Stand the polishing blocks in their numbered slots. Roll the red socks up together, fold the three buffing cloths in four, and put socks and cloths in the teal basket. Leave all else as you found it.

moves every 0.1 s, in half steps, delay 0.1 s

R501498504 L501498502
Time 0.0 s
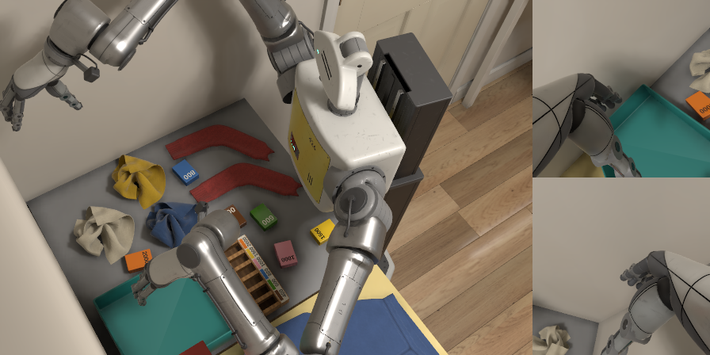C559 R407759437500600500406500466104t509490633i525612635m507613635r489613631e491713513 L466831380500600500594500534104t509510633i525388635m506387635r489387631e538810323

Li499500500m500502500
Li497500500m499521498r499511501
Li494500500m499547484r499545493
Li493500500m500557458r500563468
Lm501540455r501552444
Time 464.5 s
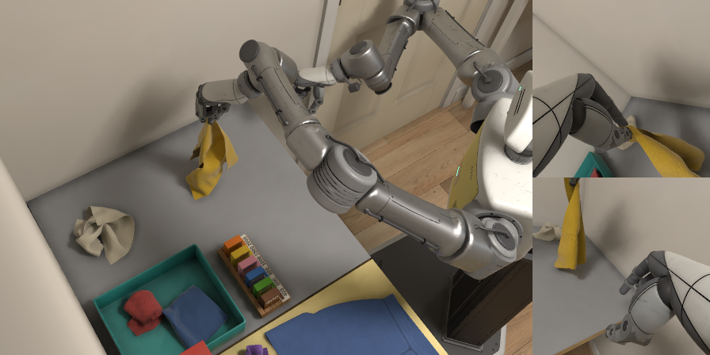C559 R541843511473591469406481527034t513516634i516585636m507547581r489543571e632821590 L484808475477596485597523498000t517457634i518441635m507451568r489453560e552752400

R495490479480512503500 L520460477487492494500t502484494
R496490476479514507500 L518472479485488494500t502484494
R495490472478514510500 L518478485484488495500t502484494
R494490470479514511500 L516482484483486493500t502484494
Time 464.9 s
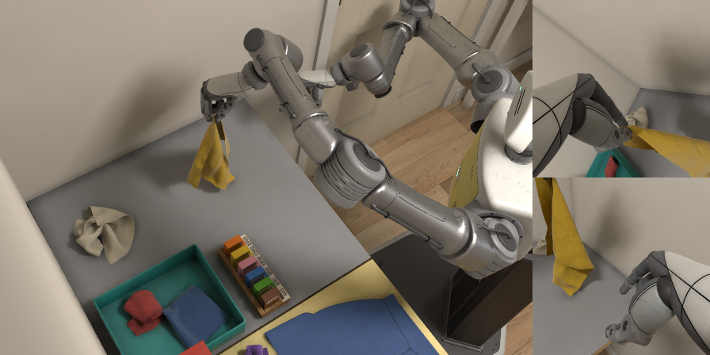C559 R540841507467585459409484539034t513516634i516585636m507547581r489543571e630826588 L488800470482595476598519502000t517457634i518441635m507451568r489453560e555748401

R494490468479514511500 L518484484483486493500t502484494
R494490468476514510500 L518486484483486493500t502484494
R495490468476514510500 L519486481482488496500t502484494
R495490468479516511500 L519486481481488494500t502484494
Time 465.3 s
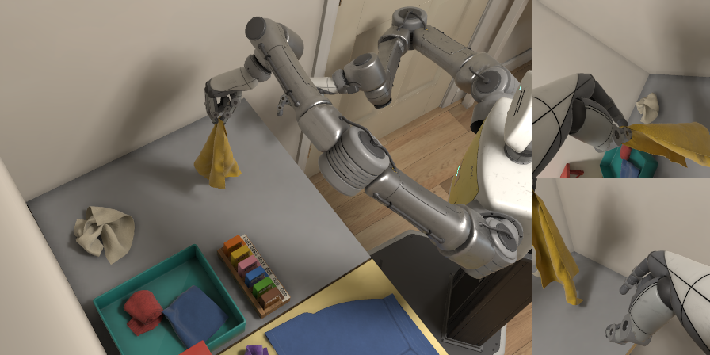C559 R538839501457575449415485550034t513516634i516585636m507547581r489543571e627836584 L491797467490592463598515510000t517457634i518441635m507451568r489453560e557746406

R495492466479516511500e478552465 L519486481481486494500t502484494
R492492465477514512500 L520488483483486493500t502484494
R493492466477514512500 L520488483484488495500t502484494
R495492466477514512500 L520488483483488493500t502484494
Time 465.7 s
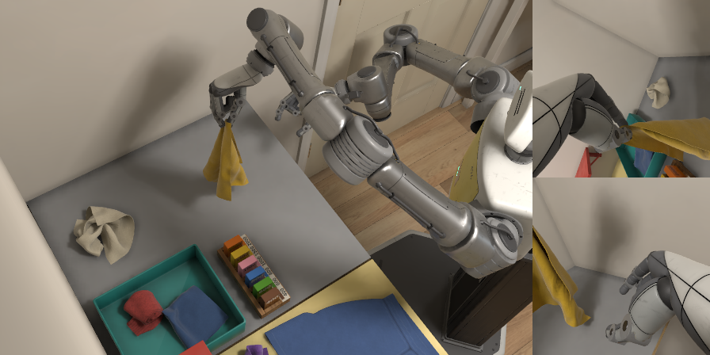C559 R536837494446562443422487561034t513516634i516585636m507547581r489543571e623846577 L495795463498587451598512517000t517457634i518441635m507451568r489453560e559745412

R495492466479514511500 L519486481481486494500t502484494
R494492464478514510500 L519486481481486494500t502484494
R494490464476516510500e478546448 L519488481484488495500t502484494e516498535
R494492464477516512500 L519488481484488495500t502484494e521492537
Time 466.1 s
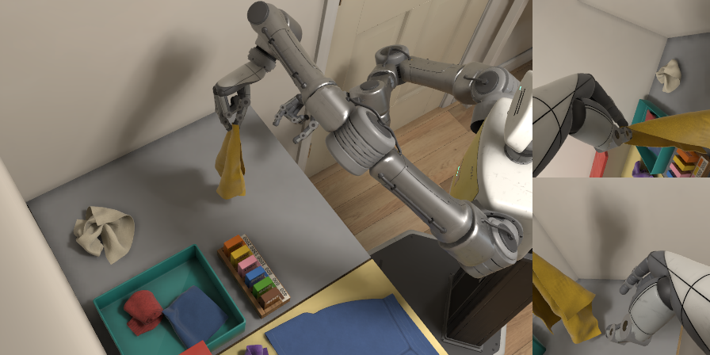C559 R534835487436548441429493570034t513516634i516585636m507547581r489543571e618858567 L499792459506580441596511525000t517457634i518441635m507451568r489453560e560745417

R495492466479514511500 L519486481483488493500t502484494e520496540
R495492468480512511500 L518488485484488495500t502484494e513502533
R496494476484510508500 L513492487488490496500t502484494e506508525
R499496484491506505500 L508494491493494498500t502484494
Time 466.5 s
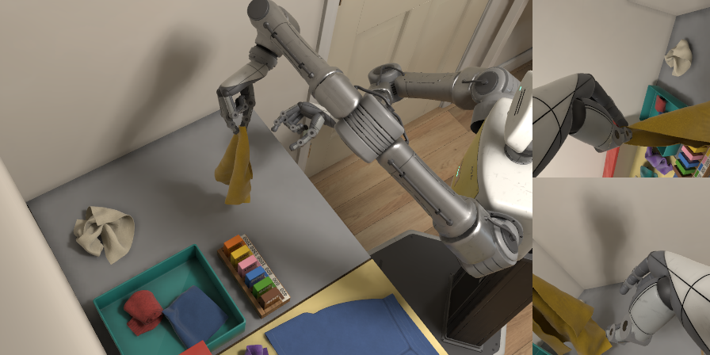C559 R532833481427534441437499578034t513516634i516585636m507547581r489543571e615866556 L503790456514573433594511531000t517457634i518441635m507451568r489453560e565743423

Lt502484494
Lt502484494
R501498497500500500500 L503498497t502484494
Lt502484494
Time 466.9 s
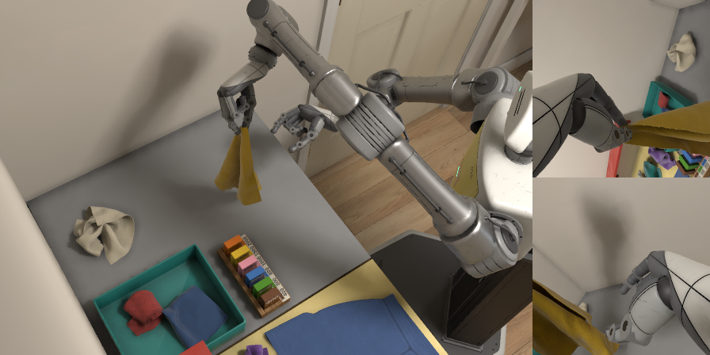C559 R532833480425531442438500579034t513516634i516585636m507547581r489543571e614868553 L503789455516571432594510533000t517457634i518441635m507451568r489453560e565743425

Lt502484494
Lt502484494
Lt502484494
Lt502484494
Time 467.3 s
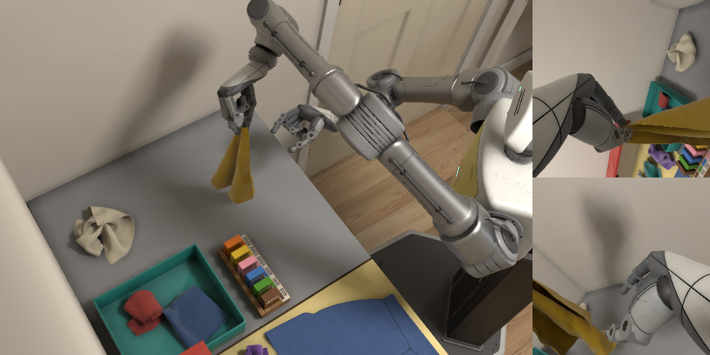C559 R532833480425531442439500579034t513516634i516585636m507547581r489543571e614868553 L503789455516571432594510533000t517457634i518441635m507451568r489453560e565743425

Lt502484494
Lt502484494
Lt502484494
Lt502484494
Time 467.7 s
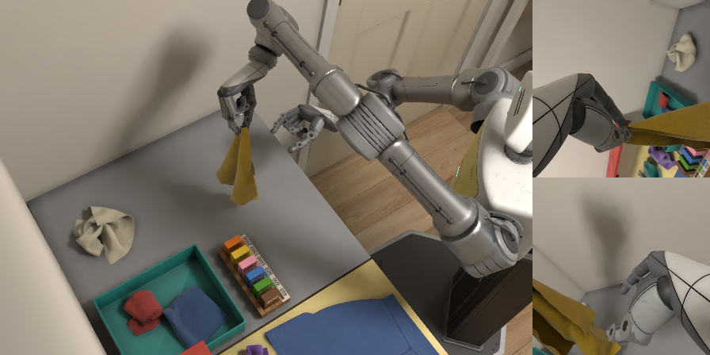C559 R532833480425531442439500579034t513516634i516585636m507547581r489543571e614868553 L503789455516571432594510533000t517457634i518441635m507451568r489453560e565743425

Lt502484494
Lt502484494
Lt502484494
Lt502484494
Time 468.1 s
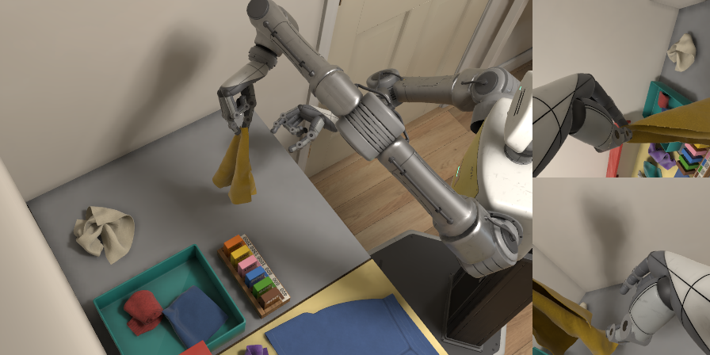C559 R532833480425531442439500579034t513516634i516585636m507547581r489543571e614868553 L503789455516571432594510533000t517457634i518441635m507451568r489453560e565743425

Lt502484494
Lt502484494
Lt502484494
Lt502484494
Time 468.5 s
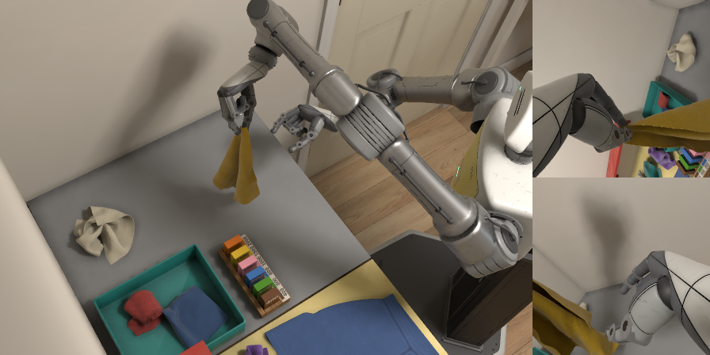C559 R532833480425531442439500579034t513516634i516585636m507547581r489543571e614868553 L503789455516571432594510533000t517457634i518441635m507451568r489453560e565743425

Lt502484494
Lt502484494
Lt502484494
Lt502484494
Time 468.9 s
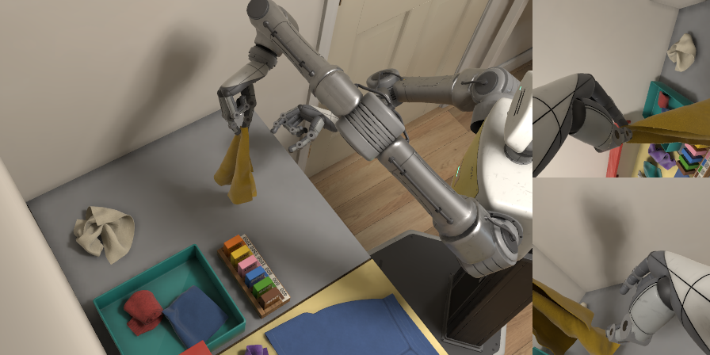C559 R532833480425531442439500579034t513516634i516585636m507547581r489543571e614868553 L503789455516571432594510533000t517457634i518441635m507451568r489453560e565743425

Lt502484494
Lt502484494
Lt502484494
Lt502484494
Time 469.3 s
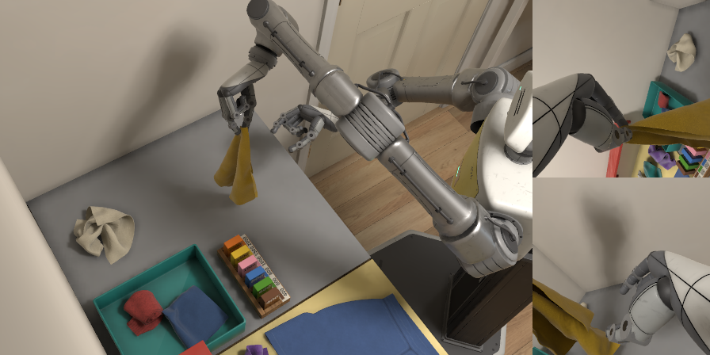C559 R532833480425531442439500579034t513516634i516585636m507547581r489543571e614868553 L503789455516571432594510533000t517457634i518441635m507451568r489453560e565743425

Lt502484494
Lt502484494
Lt502484494
Lt502484494
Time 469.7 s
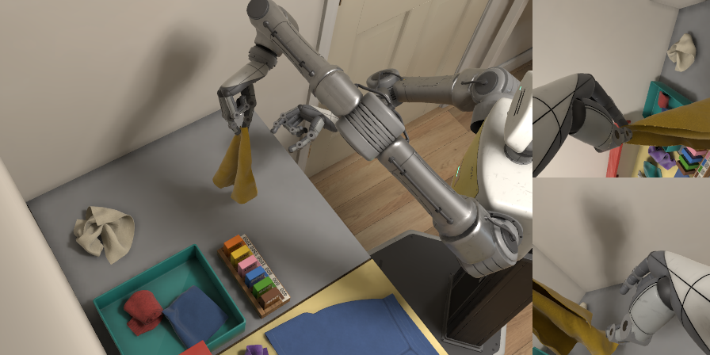C559 R532833480425531442439500579034t513516634i516585636m507547581r489543571e614868553 L503789455516571432594510533000t517457634i518441635m507451568r489453560e565743425

Lt502484494
Lt502484494
Lt502484494
Lt502484494
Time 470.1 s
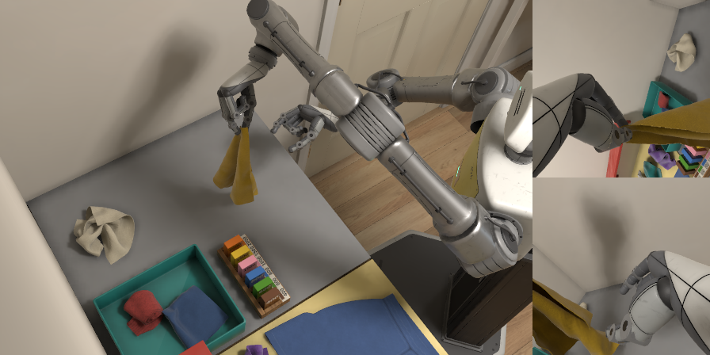C559 R532833480425531442439500579034t513516634i516585636m507547581r489543571e614868553 L503789455516571432594510533000t517457634i518441635m507451568r489453560e565743425

Lt502484494
Lt502484494
Lt502484494
Lt502484494
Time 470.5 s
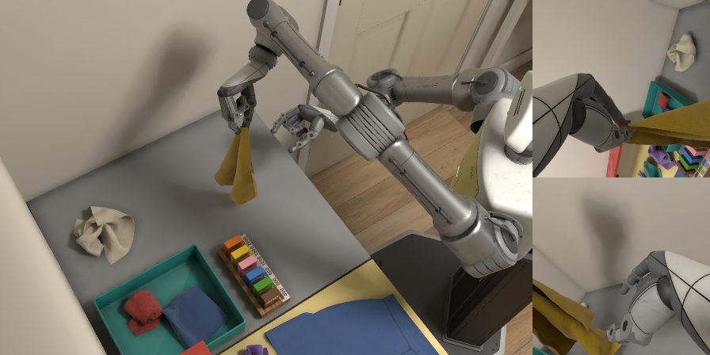C559 R532833480425531442439500579034t513516634i516585636m507547581r489543571e614868553 L503789455516571432594510533000t517457634i518441635m507451568r489453560e565743425

Lt502484494
Lt502484494
Lt502484494
Lt502484494
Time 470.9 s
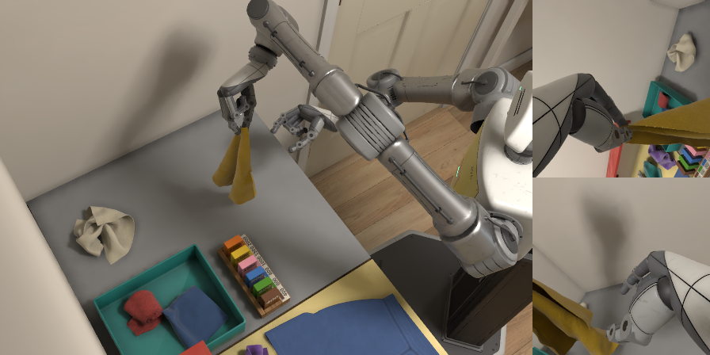C559 R532833480425531442439500579034t513516634i516585636m507547581r489543571e614868553 L503789455516571432594510533000t517457634i518441635m507451568r489453560e565743425

Lt502484494
Lt502484494
Lt502484494
Lt502484494
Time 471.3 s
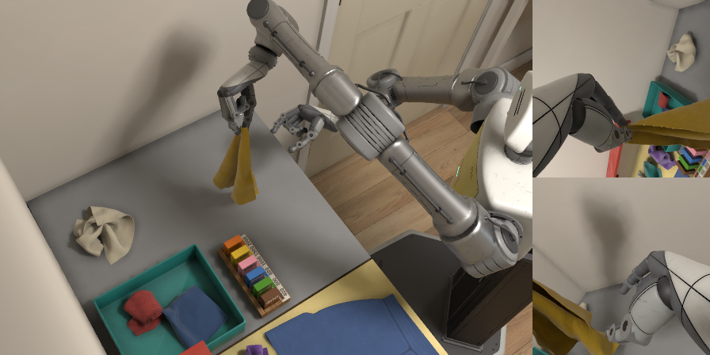C559 R532833480425531442439500579034t513516634i516585636m507547581r489543571e614868553 L503789455516571432594510533000t517457634i518441635m507451568r489453560e565743425

Lt502484494
Lt502484494
Lt502484494
Lt502484494
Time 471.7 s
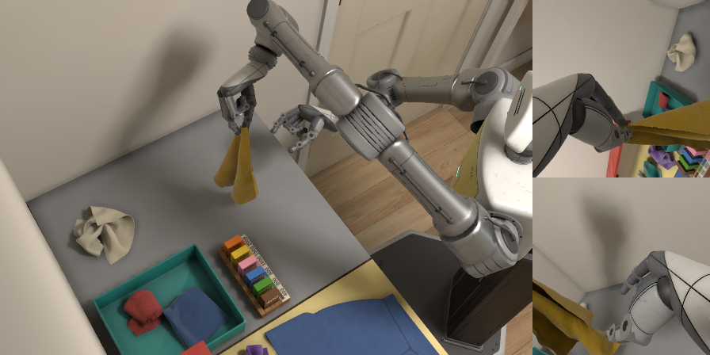C559 R532833480425531442439500579034t513516634i516585636m507547581r489543571e614868553 L503789455516571432594510533000t517457634i518441635m507451568r489453560e565743425

Lt502484494
Lt502484494
Lt502484494
Lt502484494
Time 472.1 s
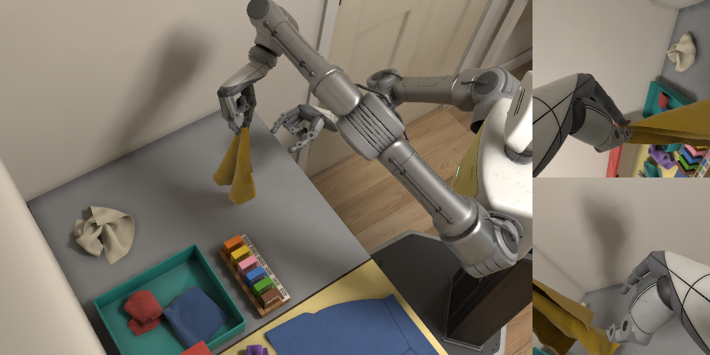C559 R532833480425531442439500579034t513516634i516585636m507547581r489543571e614868553 L503789455516571432594510533000t517457634i518441635m507451568r489453560e565743425

Rt500502500i500499500 Lt502484494
R496500495498502501500t501506500i500496500 Lt502484494
R490502489499504503500i500495500 Lt502484494
R483506480497506505500t500500499i500498500 Lt502484494
R477508474497510505500t500505499i500494499m500500499r500500499 Lt502484494
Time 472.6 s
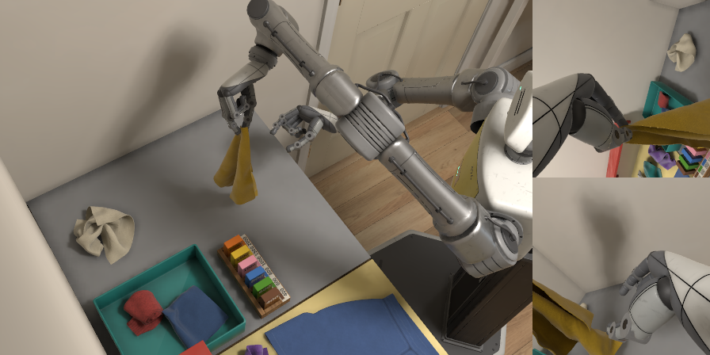C559 R531833479424531442440500580028t514521634i516582636m507547581r489543571e613869551 L503789455516571432594510533000t517457634i518441635m507451568r489453560e565743425

R473510471497512505500t500501500i500497500m500499500r500501500 Lt502484494
R471510470496512506500t500503500i500496499e480510460 Lt502484494
R471510472496510506500t500498500i500501500 Lt502484494
R473510471496510506500t500499500m500501500 Lt502484494
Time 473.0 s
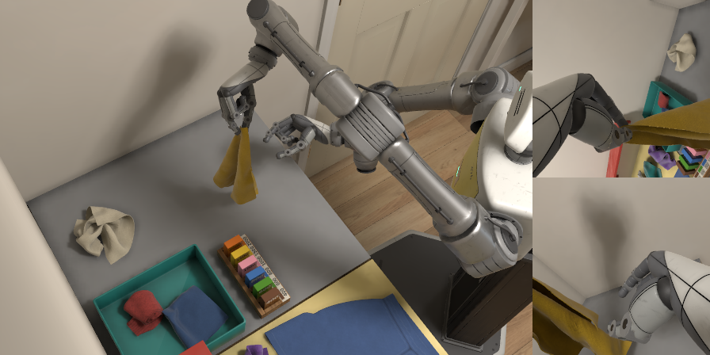C559 R525835474419526448446500584024t514523634i516578635m507547580r489544571e609872543 L503789455516571432594510533000t517457634i518441635m507451568r489453560e565743425

R473510471497510505500r500499500 Lt502484494
R471510472497510505500 Lt502484494
R470508474497508505500t500501500 Lt502484494
R469508477e482496477 Lt502484494
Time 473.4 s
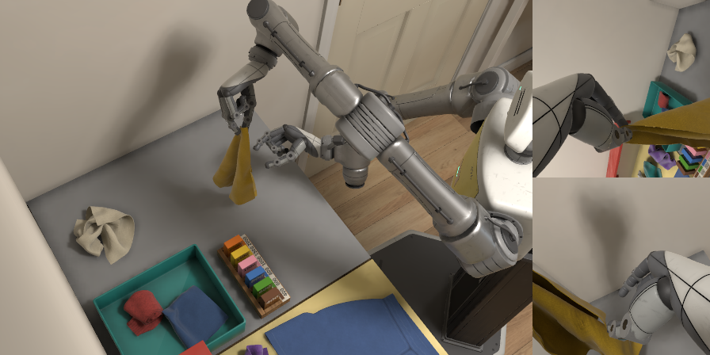C559 R518837469415522453452500588026t514522634i516579635m507547580r489543572e606874534 L503789455516571432594510533000t517457634i518441635m507451568r489453560e565743425

R473506482e483492487 Lt502484494
R479504488e489492491 Lt502484494
R487502492t500502500i500498500e493494492 Lt502484494
R489500491t500499500i500501500 Lt502484494
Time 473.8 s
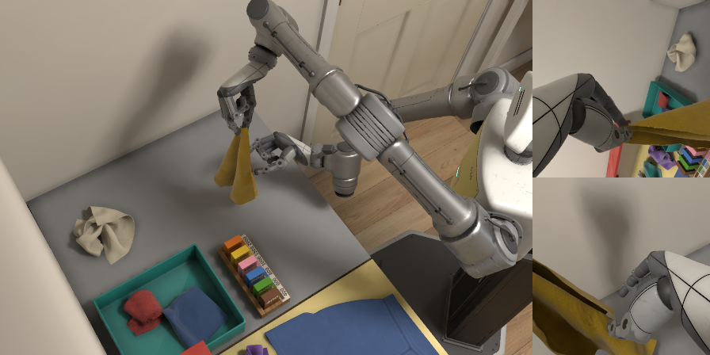C559 R512839465413521454453500588025t514523634i516579635m507547580r489543571e603873530 L503789455516571432594510533000t517457634i518441635m507451568r489453560e565743425

R489502491t500501500i500499500 Lt502484494
R489502491t500506499i500494499m500500499r500501499 Lt502484494
R489500491t500501500i500499500m500499500r500501500 Lt502484494
R488500489t500502500i500498500 Lt502484494
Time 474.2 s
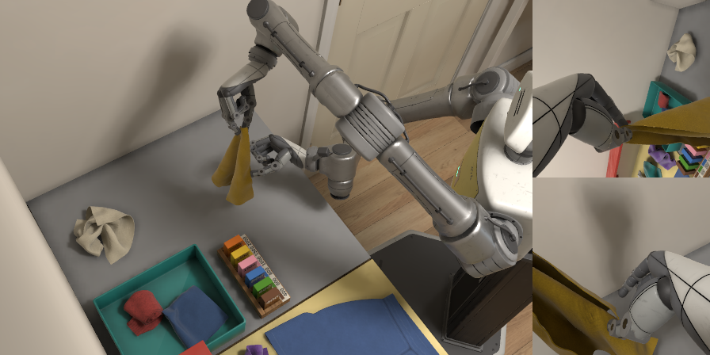C559 R509840464414521454453500588022t514525634i517577635m507547580r489543571e602872529 L503789455516571432594510533000t517457634i518441635m507451568r489453560e565743425

R488500489t500497501i500502501m500500501 Lt502484494
R490502491t500501500i500498500 Lt502484494
R494502494t500499500i499500500r500499500 Lt502484494
R498500494t500503500i499497500 Lt502484494
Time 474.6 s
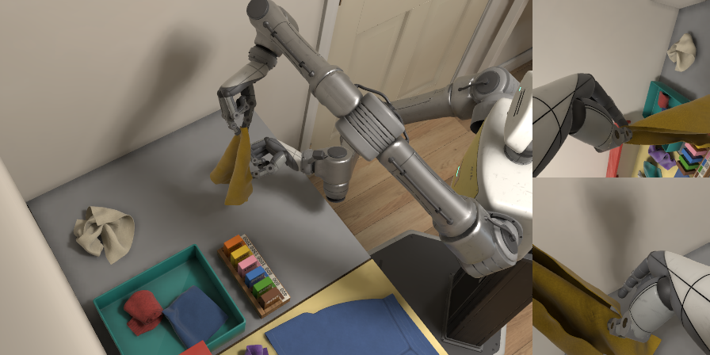C559 R507840462414521454453500588021t514525634i517577636m507547580r489544571e600872527 L503789455516571432594510533000t517457634i518441635m507451568r489453560e565743425

R503498495t501504500i500496500 Lt502484494
Ri500495500 Lt502484494
R505498496t500503500i500495500 Lt502484494
Rt500503500i500495500 Lt502484494
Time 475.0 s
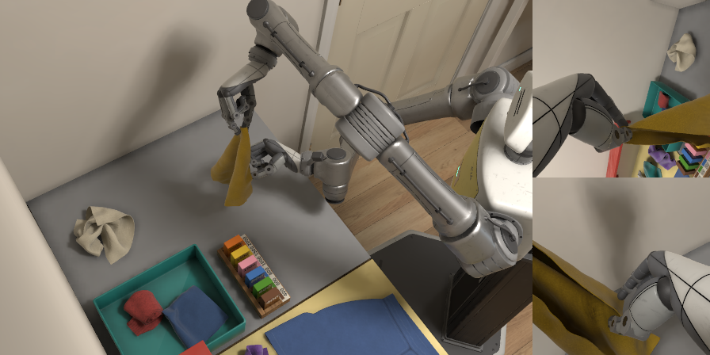C559 R506840461414521454453500588015t515529634i516573635m507547580r489543571e600872526 L503789455516571432594510533000t517457634i518441635m507451568r489453560e565743425

R503498497t500503500i500495500 Lt502484494
R503498497t500503500i500496500 Lt502484494
R503498495t500503500i500495500 Lt502484494
R503498495t501503500 Lt502484494
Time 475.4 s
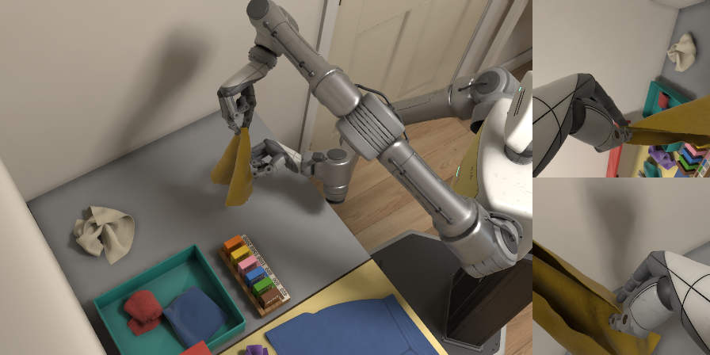C559 R507840461414521454453500588009t516532634i516567636m507547581r489543571e600872526 L503789455516571432594510533000t517457634i518441635m507451568r489453560e565743425

R503498497t501503500i501495500e496496501 Lt502484494
R505498496t501503500e497496503 Lt502484494
Rt501503500i501494500 Lt502484494
R503498497t500503501i500494500 Lt502484494
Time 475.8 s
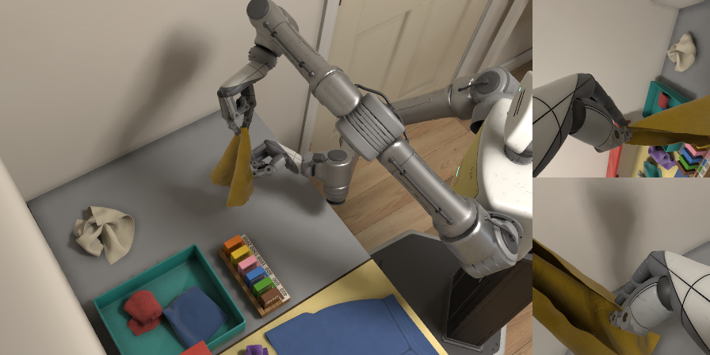C559 R507840460413521454453500588004t516535634i517563636m507547581r489543571e600872525 L503789455516571432594510533000t517457634i518441635m507451568r489453560e565743425

R503498497t500503500i500494499 Lt502484494
Rt501504500i501493498 Lt502484494
Rt501505500 Lt502484494
Rt501505500 Lt502484494
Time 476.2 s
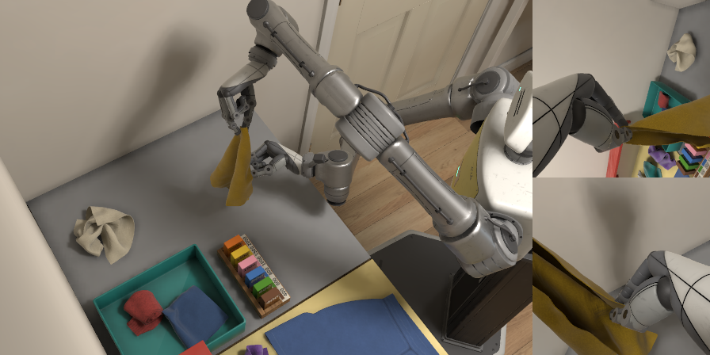C559 R507840460414521454453500588000t517539634i518555635m507547581r489543571e600872525 L503789455516571432594510533000t517457634i518441635m507451568r489453560e565743425

Rt501506500 Lt502484494
Rt501508499 Lt502484494
Rt501506498i501498499 Lt502484494
Rt502513496i502490497m500500498r500501498 Lt502484494
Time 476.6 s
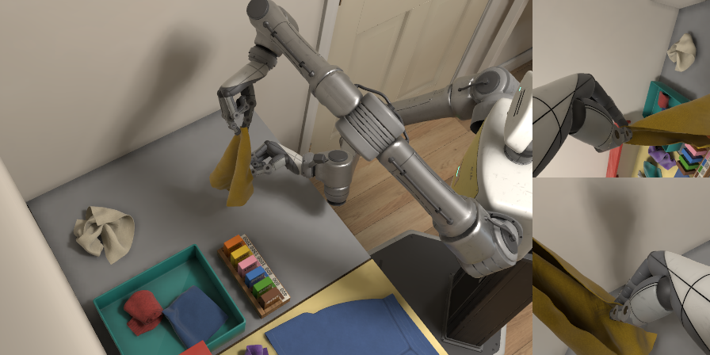C559 R507840460414521454453500588000t517541636i518556636m507547581r489543571e600872525 L503789455516571432594510533000t517457634i518441635m507451568r489453560e565743425

Rt502519493i503483494m500500496r500500497 Lt502484494
Rt502521492i503480492r500500497 Lt502484494
Rt502520492m500500497r500500497 Lt502484494
Rt502520493m500500497r500500497 Lt502484494
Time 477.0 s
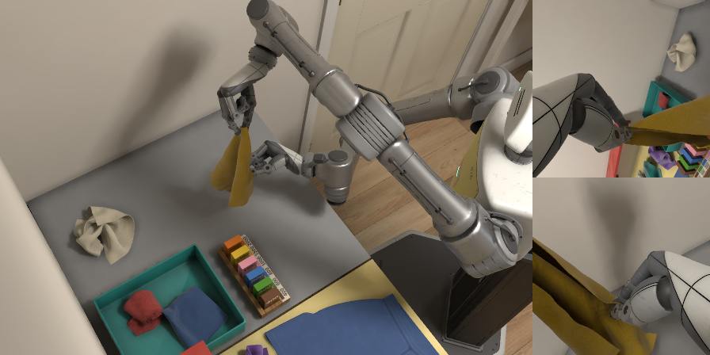C559 R507840460414521454453500588000t517542635i520556636m507547577r489543569e600872525 L503789455516571432594510533000t517457634i518441635m507451568r489453560e565743425

Rt502520493m500500497r500500497 Lt502484494
Rt502520493m500500497r500501497 Lt502484494
Rt502520492m500500497r500501497 Lt502484494
Rt502520492m500500497r500501497 Lt502484494
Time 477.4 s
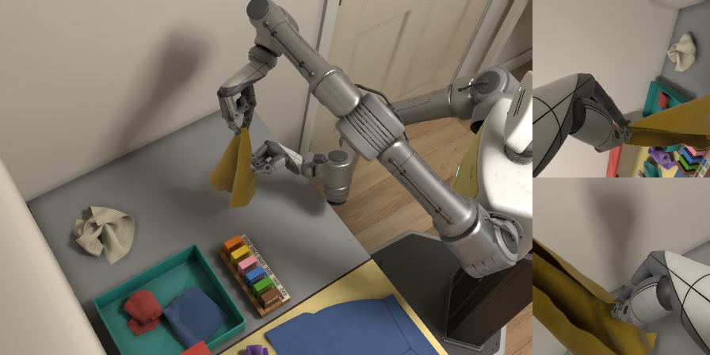C559 R507840460414521454453500588000t517542635i519556636m507547573r489544565e600872525 L503789455516571432594510533000t517457634i518441635m507451568r489453560e565743425

Rt502520493m500500497r500501497 Lt502484494
Rt502520493m500500497 Lt502484494
Rt502520493m500501498r500501499 Lt502484494
R503498501502500499500t502520493m500501498r500501499 L503498497t502484494
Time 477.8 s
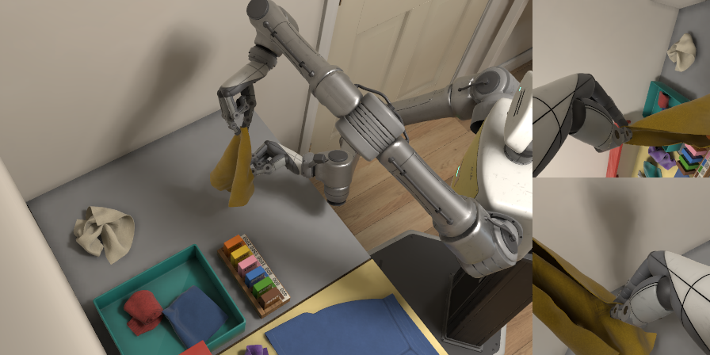C559 R507840460414521454453500588000t517542635i519556636m507547569r489545561e600872525 L503789455516571432594510533000t517457634i518441635m507451568r489453560e565743425

R503494508505496496500t502520493m500501499 L504498494502502499500t502484494
R504492513509494495500t502520492 L506496494506504500500t502484494
R505490515511492494500t502520492 L508496493t502484494
R506490517511492494500t502520492 L508498493506502500500t502484494e504490488
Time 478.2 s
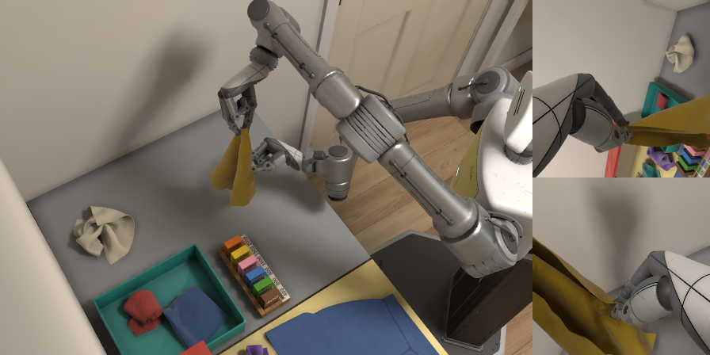C559 R508840461415525453451498587000t517542635i519556636m507548568r489546560e600871527 L504789454515573433594510531000t517457634i518441635m507451568r489453560e565742423

R504488518511492494500t502520493 L508498491508502499500t502484494e506486487
R504488520512492492500t502521493 L508496491511504501500t502484494e504486482
R504486520514490491500t502521493 L508496491509504501500t502484494e501490478
R505486521514490491500t502521492 L507500489509504501500t502484494
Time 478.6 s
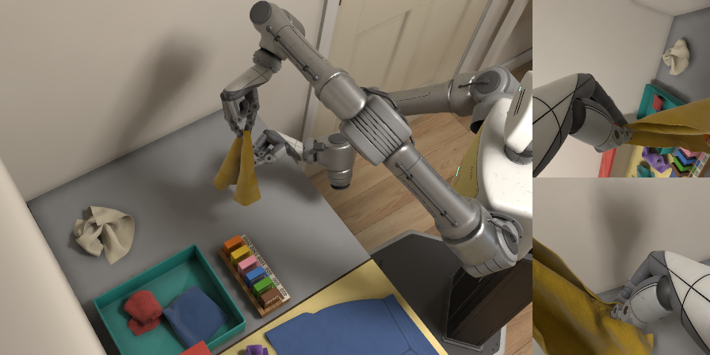C559 R508838465420533450445493583000t517542635i519556636m507548568r489546560e599867534 L505789453513577437595508530000t517457634i518441635m507451568r489453560e567738419

R505486521514488491500t502520492 L508500491511504501500t502484494
R505486521516488490500t502520492e495466542 L509500490511504501500t502484494
R506484523518488490500t502521492e494460544 L511498490511504501500t502484494
R506482523518488490500t502521492e495460542 L509500489511504501500t502484494
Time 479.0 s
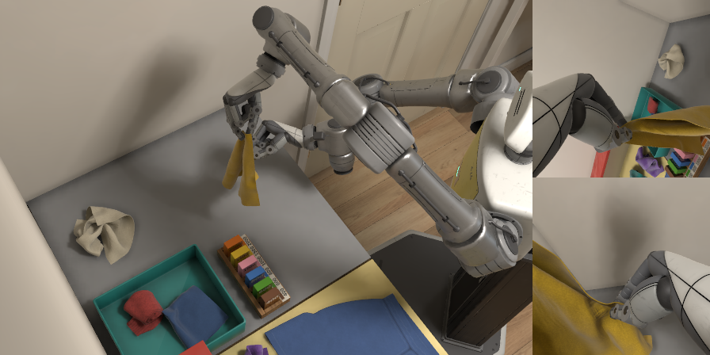C559 R509836470427544448438489578000t517542635i519556636m507548568r489546560e598862541 L506790451511581442596507527000t517457634i518441635m507451568r489453560e567736413

R506482523518488490500t503521492e496460539 L509502490511506501500t502484494
R506482523518488490500t503521492e496458539 L509504489513506500500t502484494
R506482523518486490500t503521492e497456541 L509506490513506500500t502484494
R506482523518486490500t503521492 L509506489513504500500t502484494
